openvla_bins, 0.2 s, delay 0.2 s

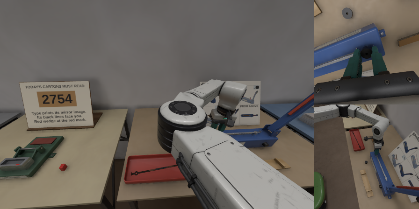R 304 137 541, 0 84 55, -99 -7 11, 25. Base. Camera 515, 0 -84 -54

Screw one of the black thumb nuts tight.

128 128 128 128 150 144 0 128 128 128
